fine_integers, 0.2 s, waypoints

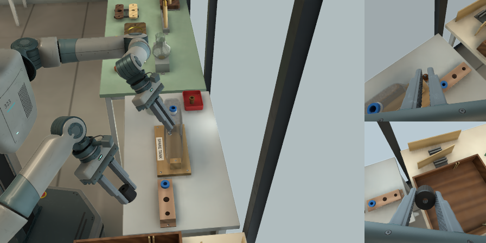R 597 -323 364, 53 -8 -85, -27 -96 -8, 40. L 671 29 308, 56 -17 -81, -29 -96 0, 13. Camera 824 -950 1272, -8 72 -69, 99 12 1
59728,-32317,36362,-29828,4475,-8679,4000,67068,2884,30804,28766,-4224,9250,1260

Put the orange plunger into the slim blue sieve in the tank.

59752,-32320,36349,-29834,4474,-8679,2846,66762,9652,31773,29230,-2951,9362,901
